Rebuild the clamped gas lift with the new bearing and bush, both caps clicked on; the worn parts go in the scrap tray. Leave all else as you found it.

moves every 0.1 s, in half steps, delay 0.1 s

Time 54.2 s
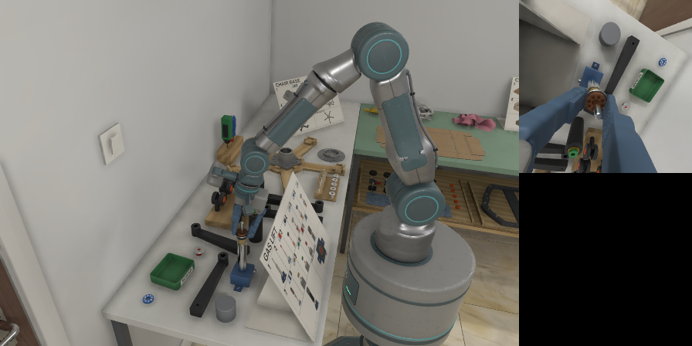C531 R485681466480598503403480516030e565551463

hold
hold
hold
R500484500
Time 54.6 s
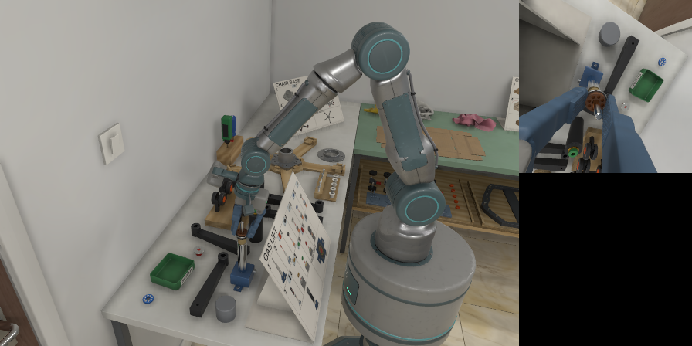C531 R485681466479598503404479516030e566551463

R500466500500500500500
R502438499
R502416499
R498402501500494500500
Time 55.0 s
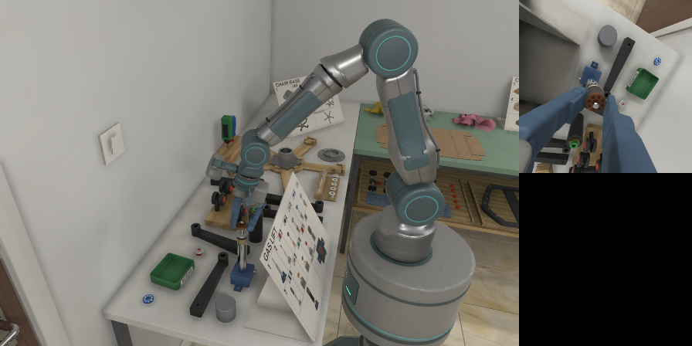C531 R485672466479598503404479516030e570549463

R487402501501486497500
R463420500501476497500
R438446499503470497500
R420482498503466497500
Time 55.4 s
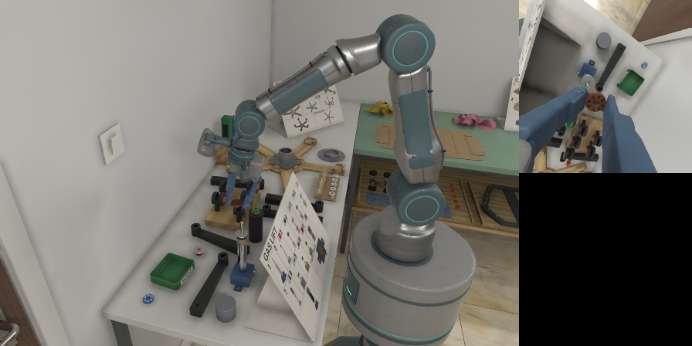C531 R480654466480598501402480504030e577547463

R415512498502464500500
R420532497502464502500
R430540498502462502500
R436544498504462502500
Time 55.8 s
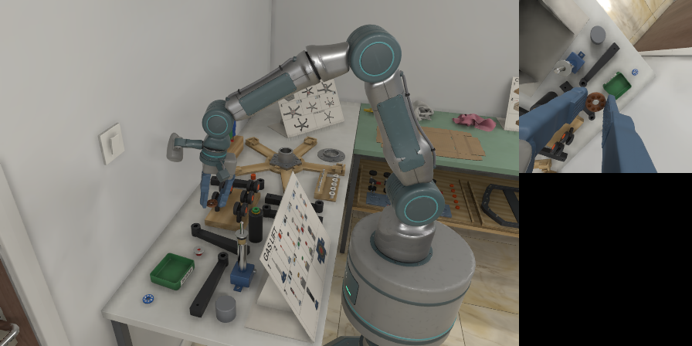C531 R463657465482598499404482479030e562552464

R440548499504462502500
R444552497502462500500
R447554498502462500500
R451556499504462501500
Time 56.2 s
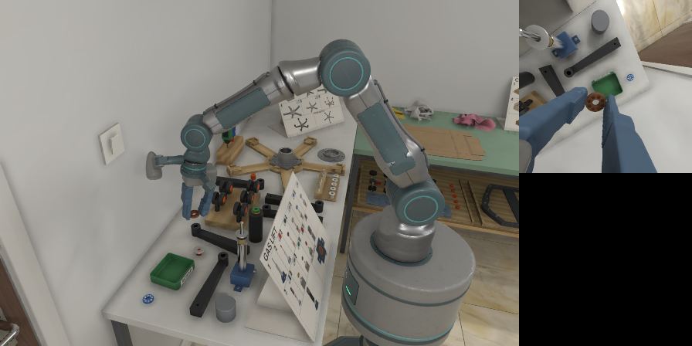C531 R450668465483599496413483453030e548560465

R452556498503462503500
R455560498503462503500
R455564499504464502500
R458568500503464502500
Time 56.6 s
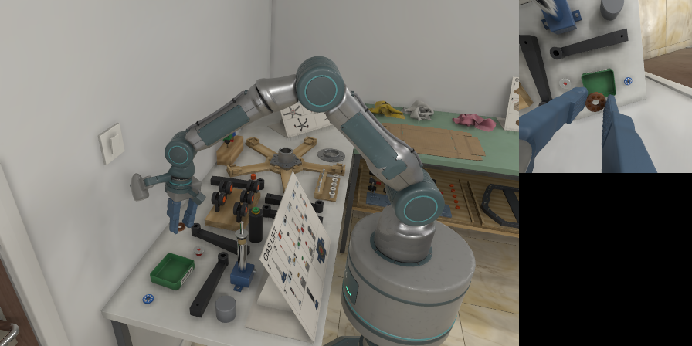C531 R440680465484599494430484431030e535570466

R460572498503462502500
R463582498503462503500
R466588498503464503500
R475588499501470504500
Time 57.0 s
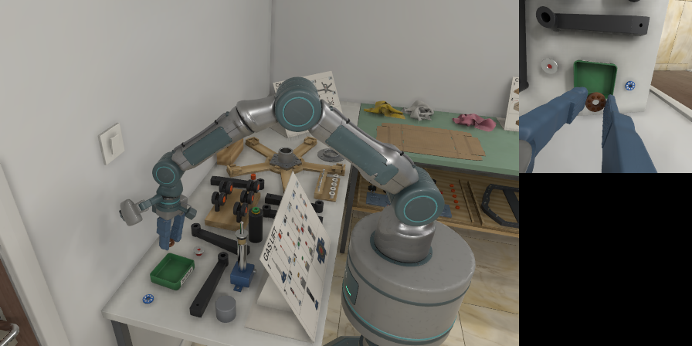C531 R431697465486599493451486414030e524582466

R484576500500476503500
R493554500500486503500
R498532501501492502500
R502512499
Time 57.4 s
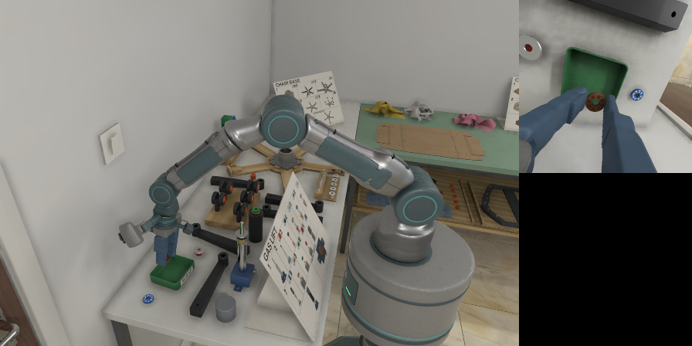C531 R428711464485598491464486408030e517594467

hold
hold
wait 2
R501498502
hold
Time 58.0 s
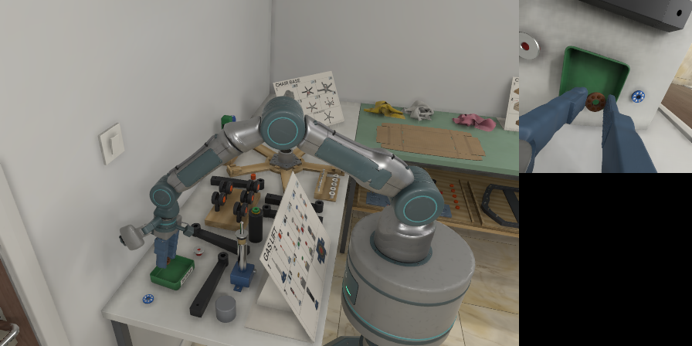C531 R428712464485598491465486407030e516595467

hold
R503496501
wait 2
R503506501
R503518501500502500500
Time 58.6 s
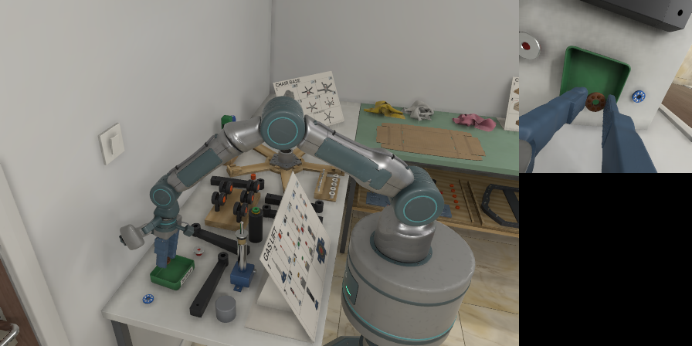C531 R428713465485598491465486407030e516595467

R504534502
R503542501500502500500
R503542501
R502534499
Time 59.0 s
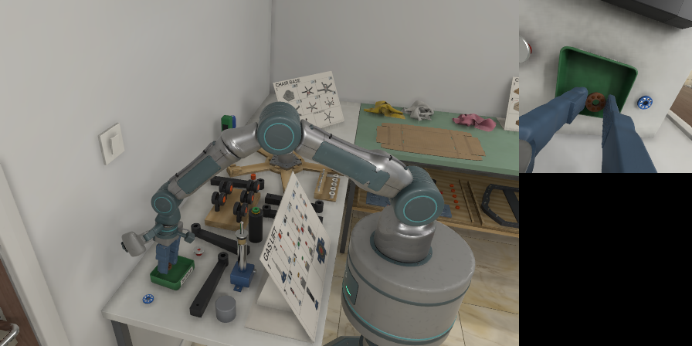C531 R428720465486599491464486408030e514598467

R503520501
R503510501
R503502501
R502500499500500500510
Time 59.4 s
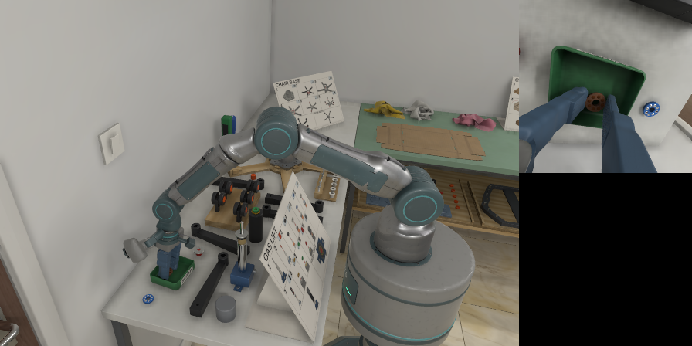C531 R428725465485599491464486408030e512602468

R502498499500500500508
hold
hold
hold
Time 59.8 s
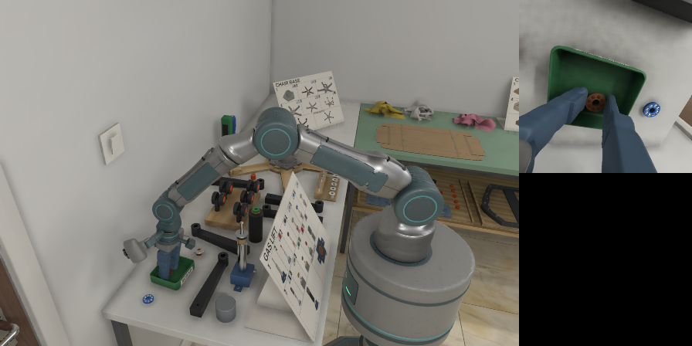C531 R428725465485599491464486408031e512602467

hold
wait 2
R502482499
R501464497500502500500
R501436497500504500500
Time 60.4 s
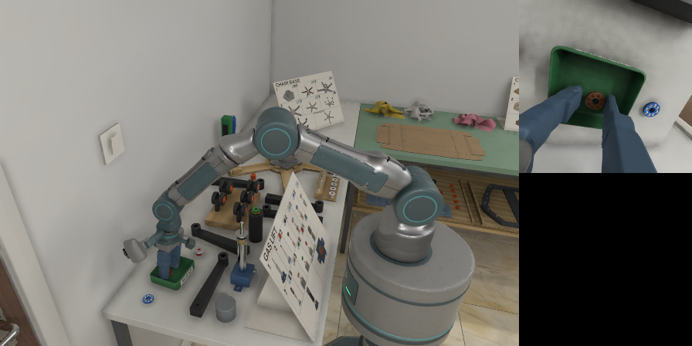C531 R428724465486599491464486408038e513601467

R504416500500508500500
R514396500500518500500
R524392500499530498509
R533396501499536496500
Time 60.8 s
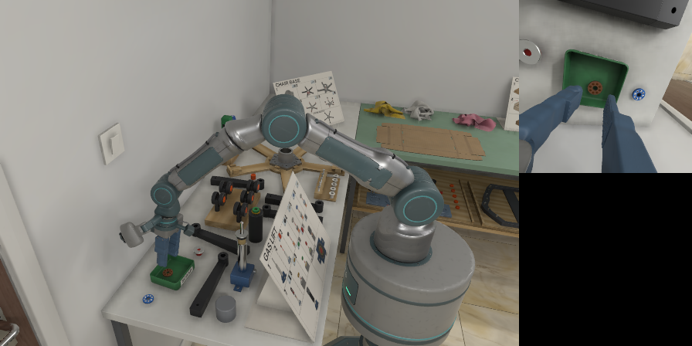C531 R429709465485598492458486411038e518591467

R538408502499538496500
R542418501499538496500
R547424500498538496500
R548428500498536496500
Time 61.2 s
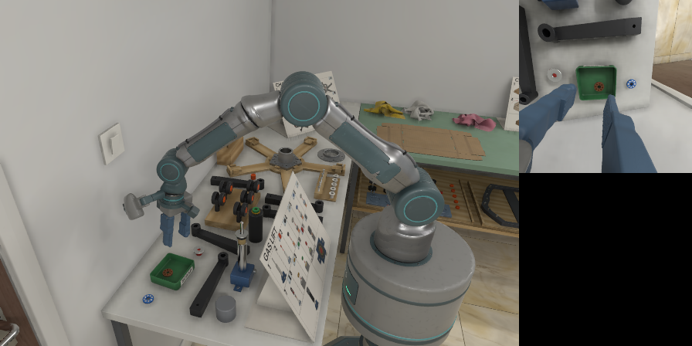C531 R436689465485599495435486425047e528577466

R548432502500536497500
R550436503499538497500
R552440500499538497500
R555444500496538498500
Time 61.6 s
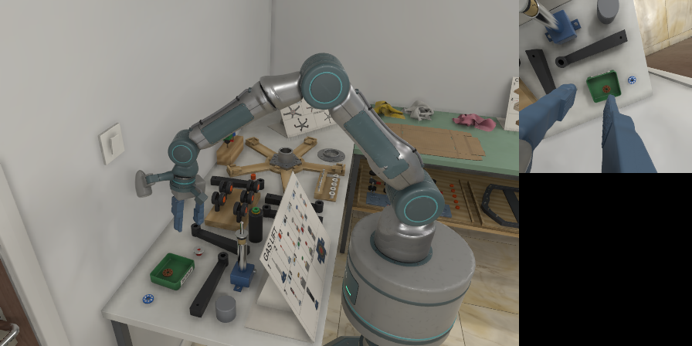C531 R446676465486599498417487445047e539567465

R559446502497538497500
R563446504497538497500
R565448502498536498500
R570454502498536498500
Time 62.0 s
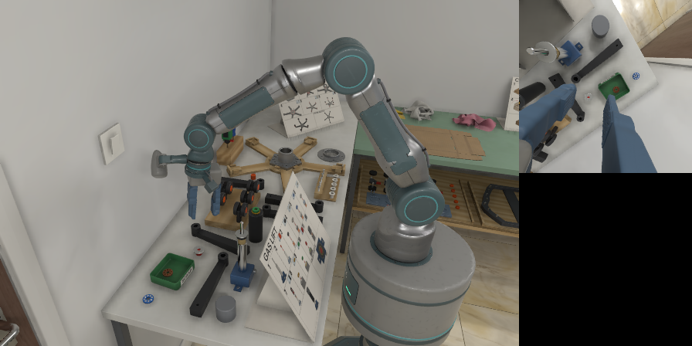C531 R457665466486599499405487470047e551558464

R578460502498536498500
R586478502498536498500
R586500502498536498500
R569538502498532498500
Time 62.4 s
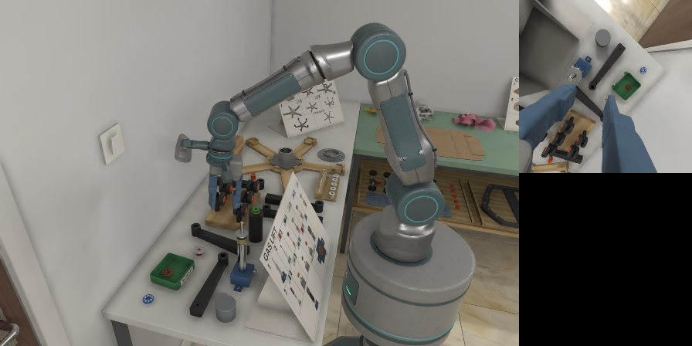C531 R473657466487599501401487496047e566550464

R547570502498528498500
R525586500498518499500
R510582499
R506568500
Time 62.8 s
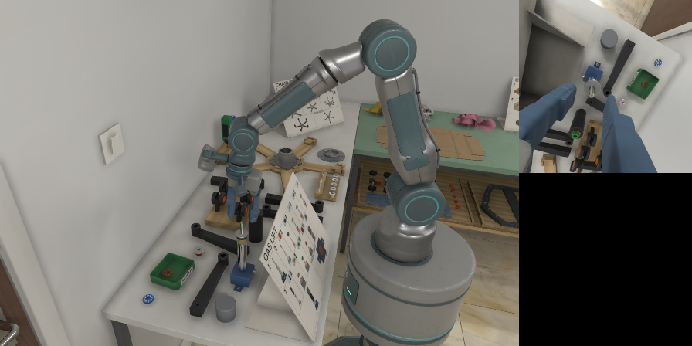C531 R483670467487599502402487516047e568550464

R506552500
R506532498500500500500
R506520498
hold
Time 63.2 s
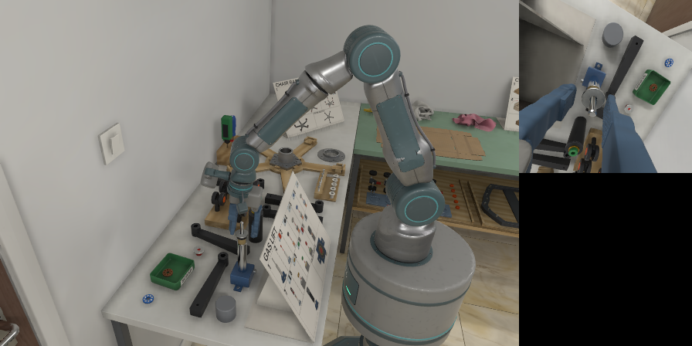C531 R484681467488599502402488516047e561553464

hold
hold
R502498499500500500485
hold
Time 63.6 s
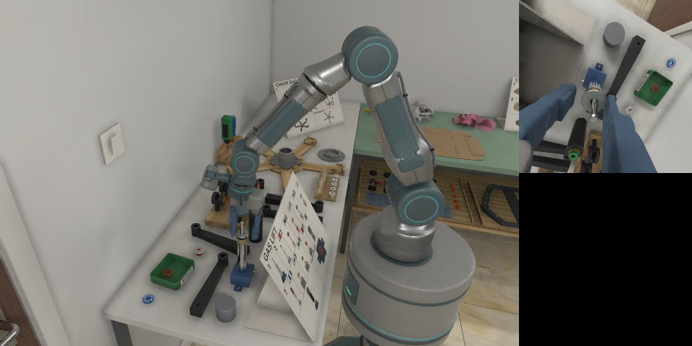C531 R484683466488599502402488516047e561553464

hold
hold
hold
R502498501500500500494
hold
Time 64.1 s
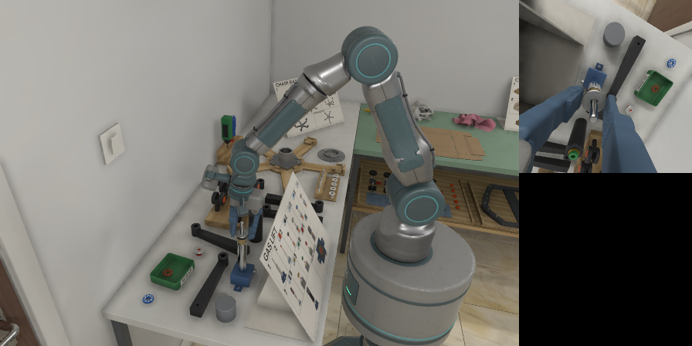C531 R484683466488599502402488516036e560553464

hold
hold
R502482499
R502464499
R502436499
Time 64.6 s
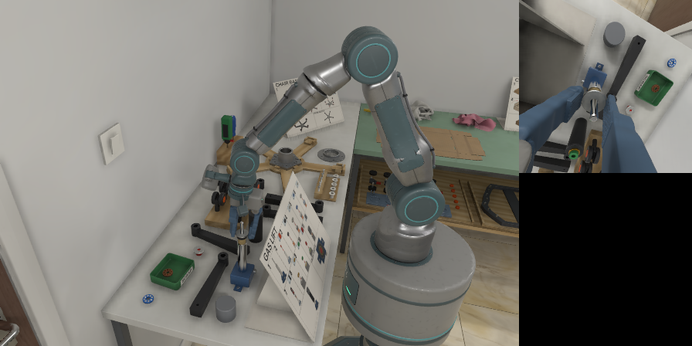C531 R484682467488599502402488516036e561553464

R502420501
R502414506
R505422515
R510444547
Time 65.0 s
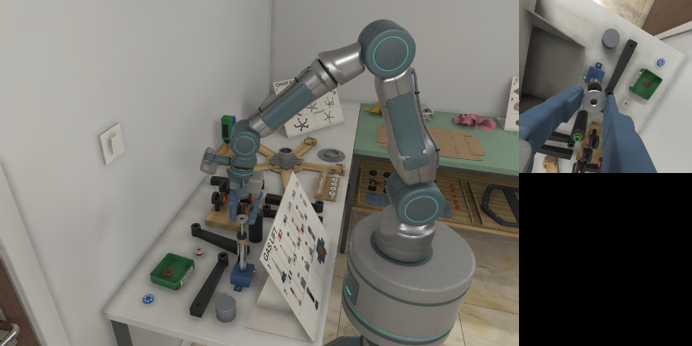C531 R484667467488599502402488516036e570549464

R516468581
R521494602
R522510608
R524524608
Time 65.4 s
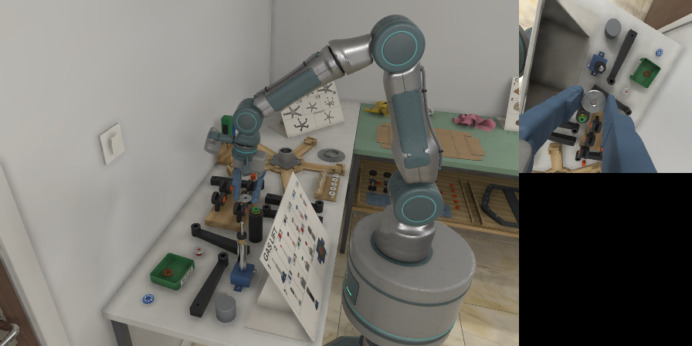C531 R487660481488599501402488516036e575547468

R524534606
R524546599
R521556592
R518562572
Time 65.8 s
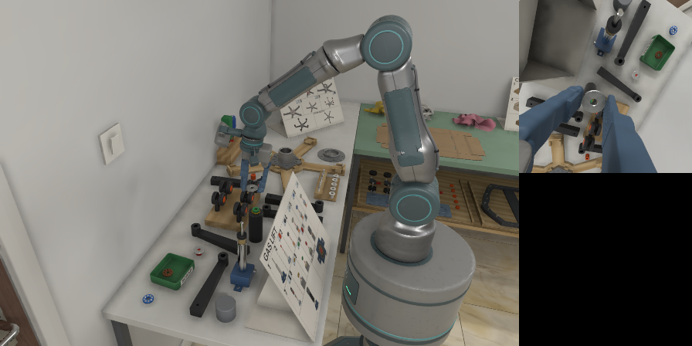C531 R491667502488599501402488516036e572549475

R511562551
R507548525
R505532509
R504514501
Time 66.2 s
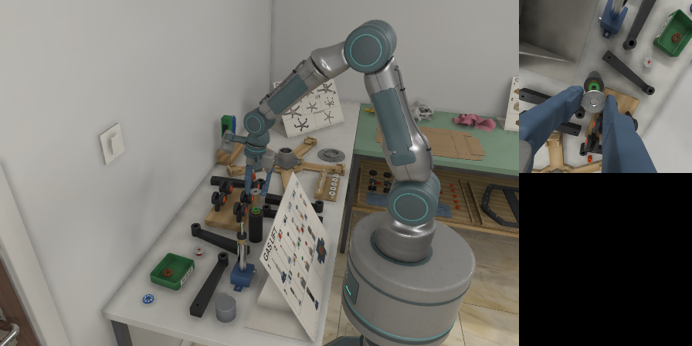C531 R493679514488599501402488516036e565553482

hold
hold
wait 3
R501498496
hold
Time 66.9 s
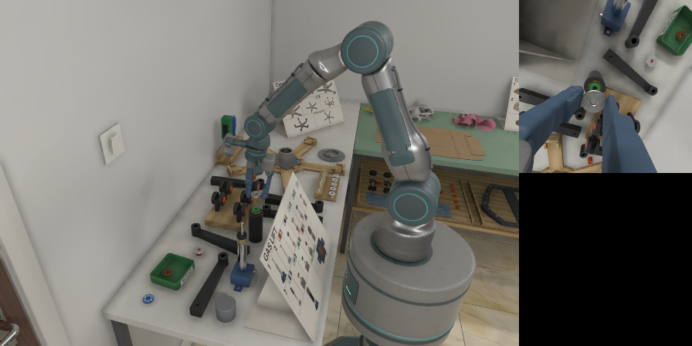C531 R493681515488599502402488516036e564553483

hold
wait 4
R501508498
R501520498
R501536498
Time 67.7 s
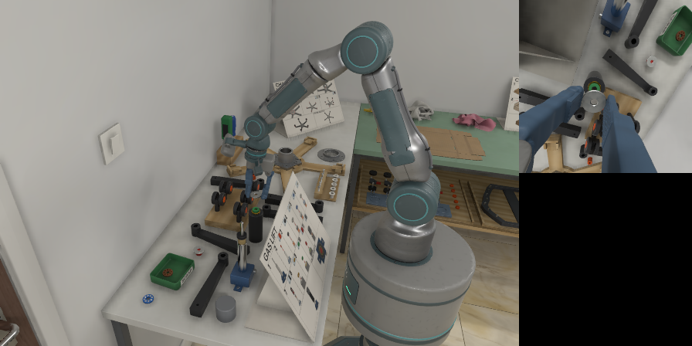C531 R493682514488599502402488516036e564553483

R503544497
R503544497
R503536497
R503524497
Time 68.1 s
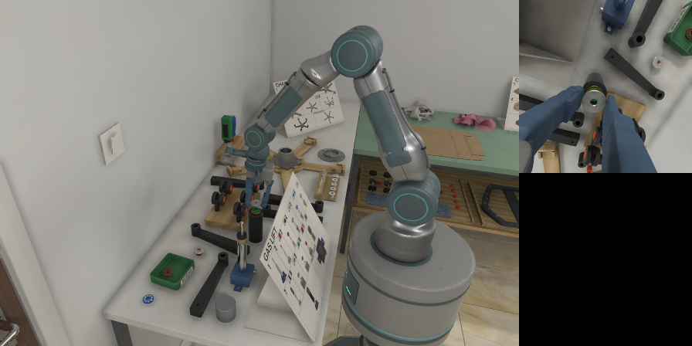C531 R493691514488599502402488516036e559557485

R501514498
hold
R501500498500500500510
hold
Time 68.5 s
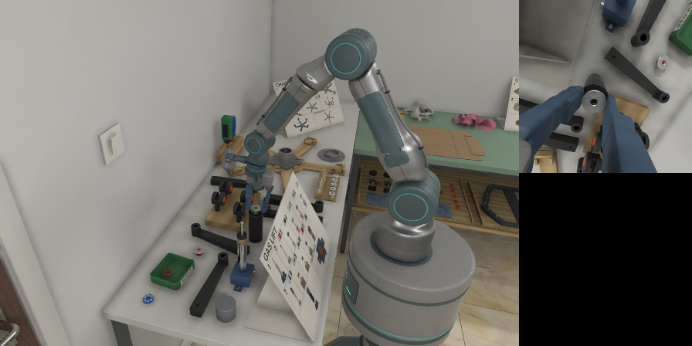C531 R493695514488599502402488516036e556558486

R502498499501500502509
R502496499
hold
hold
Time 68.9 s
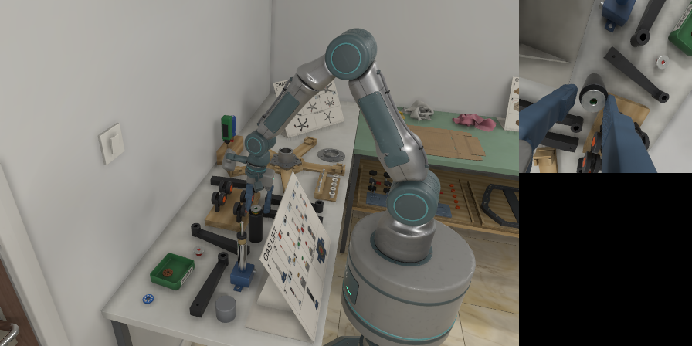C531 R493695514488599502402487516045e557558486

R501498497
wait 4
R499484498
R499466496
R496440487
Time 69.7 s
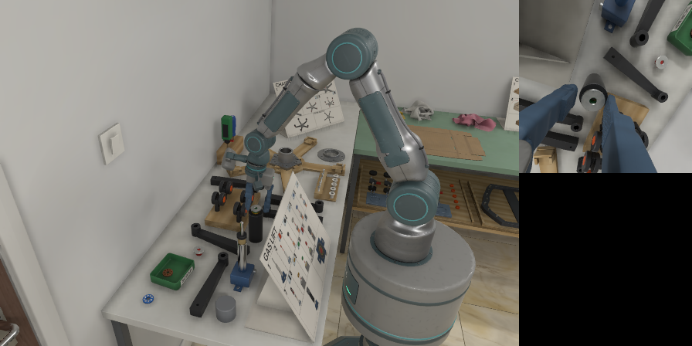C531 R493693514488599502402487516045e557558486

R497422470
R491418444
R489422424
R484434409
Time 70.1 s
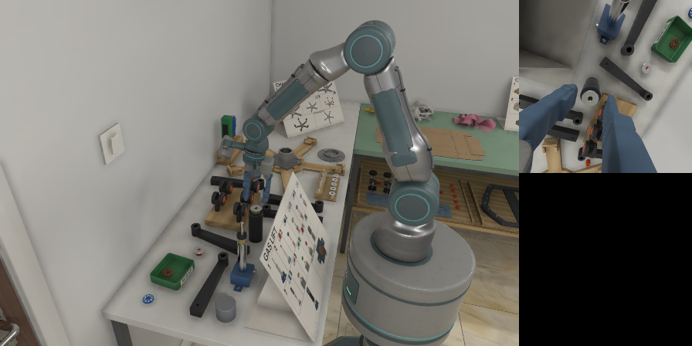C531 R491678506487599502402487516045e565552480

R484442402499500498493
R482452399
R482460395
R482472397
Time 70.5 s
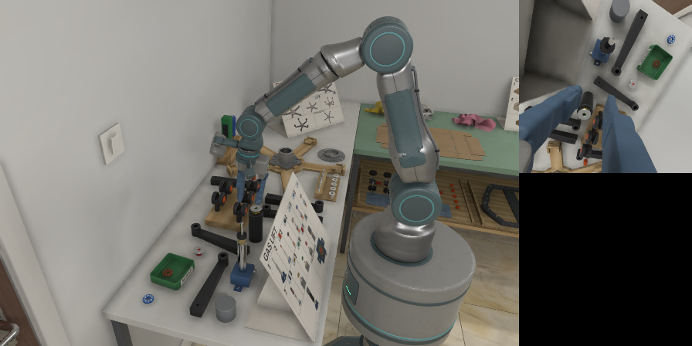C531 R488667486488599503402488516038e571549470

R484488402
R488512422
R491536444
R497558471
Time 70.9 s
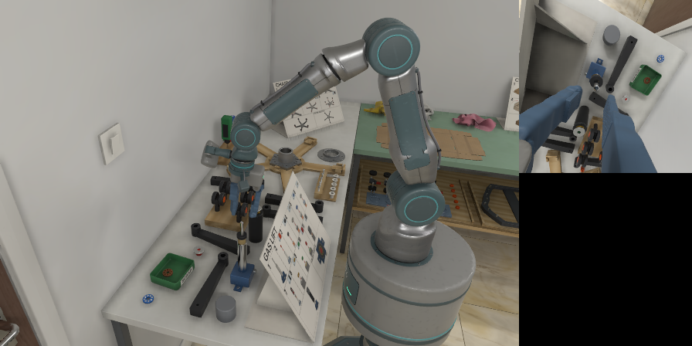C531 R485667468488599503402488516038e571549464

R500568492
R504564501
R504552501
R506532498
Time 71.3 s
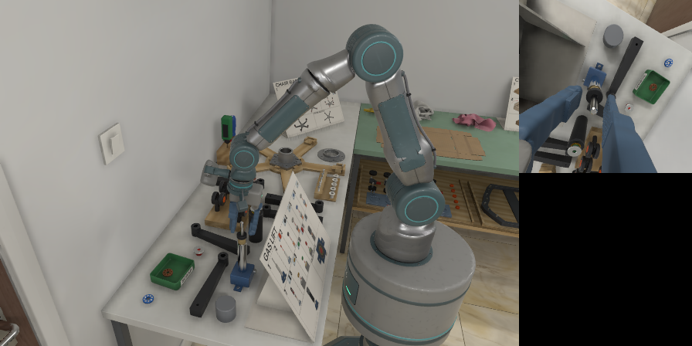C531 R484680466489599502402488516038e563552464

R506520500
hold
hold
R502498499
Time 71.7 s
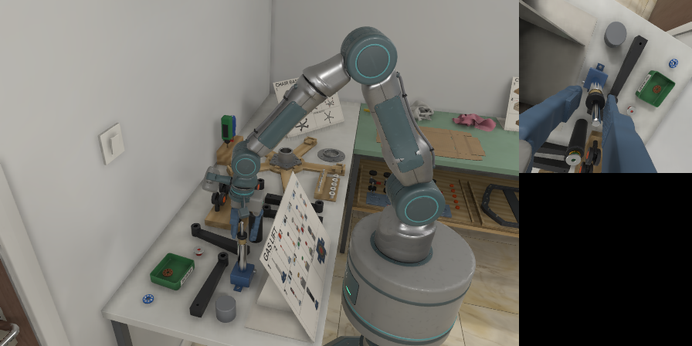C531 R485684466488599502402488516038e560553464

R502498499500500500486
hold
hold
hold
hold
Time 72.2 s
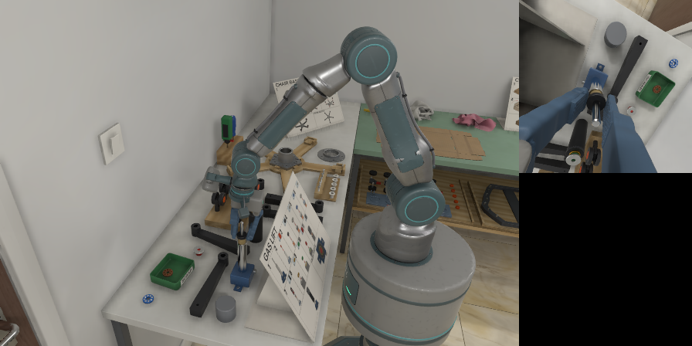C531 R485684466488599502402488516029e560553464

hold
R502498499501500502493
R502498499501500502504
hold
hold
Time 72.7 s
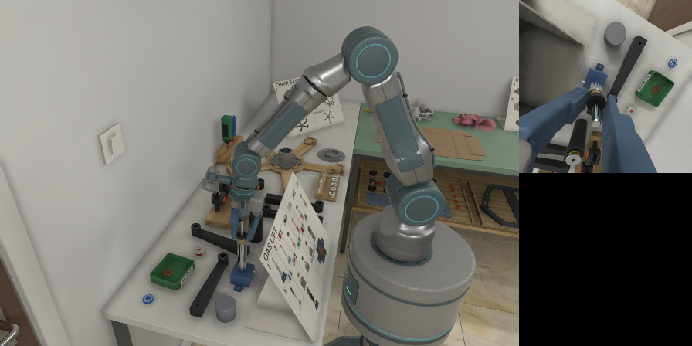C531 R485684466488599502402487516028e560553464

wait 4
R503498501
hold
hold
hold
R503482501
R503464501
R501436502
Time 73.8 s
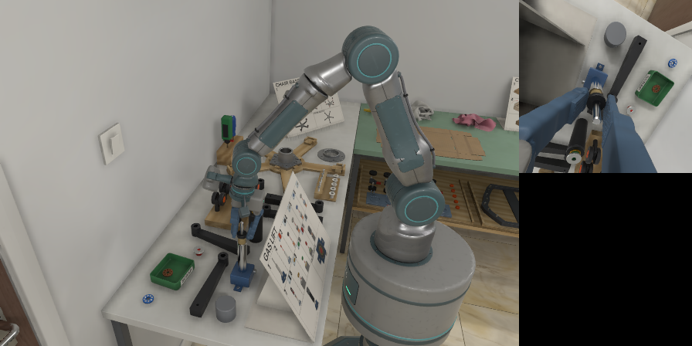C531 R485682466488599502402488516028e561553464

R500418500
R500412500
R495422497
R472448486
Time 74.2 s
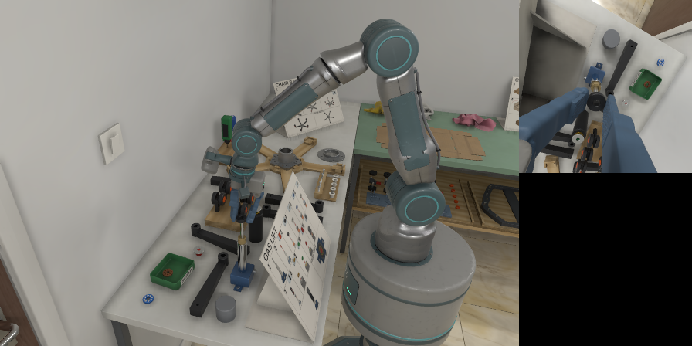C531 R485667466487599502402487516028e570549464

R448480475
R426518465
R416544459
R416560459
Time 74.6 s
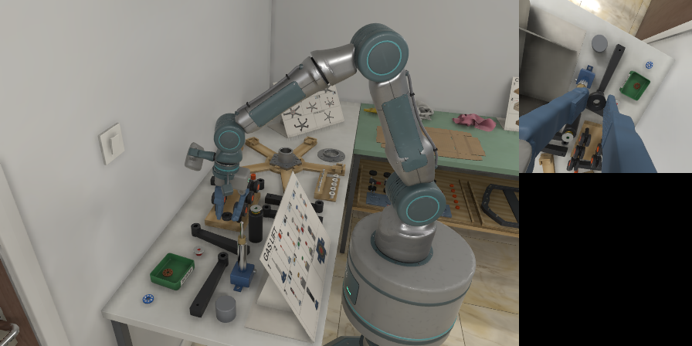C531 R473665461489599502402488516028e564551462

R419566460
R422570463
R424574462
R427580466
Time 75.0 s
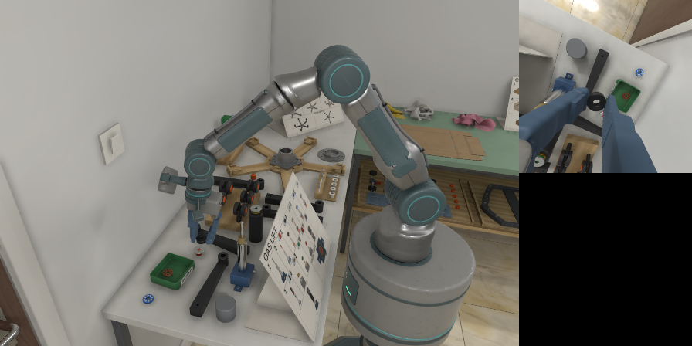C531 R456679453489599503402489516028e545562458

R431582466
R436586469
R439588470
R446594474
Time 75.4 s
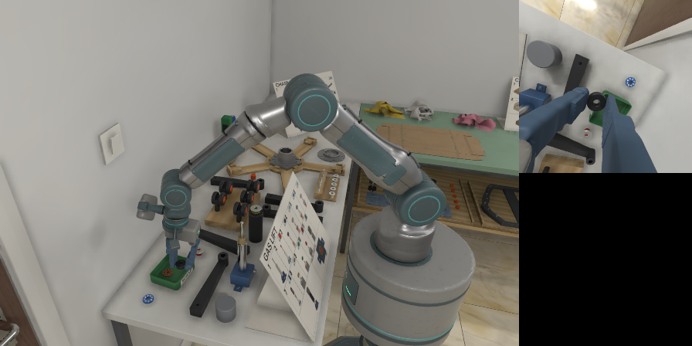C531 R442697446489599503402489516028e529577454

R454594478
R468588485
R480578489
R491564497
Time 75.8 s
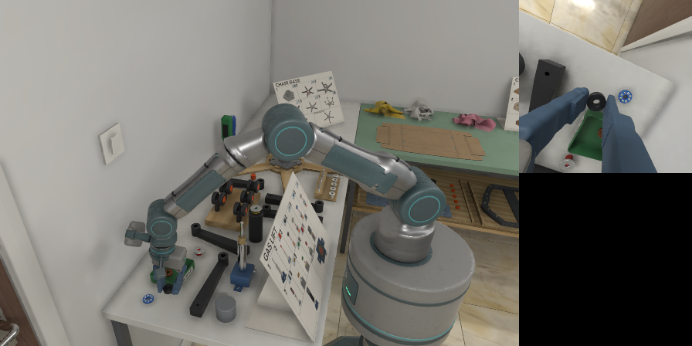C531 R433715442489599502402488516028e518593451

R498550501
R503534501
R503520501
R503508501
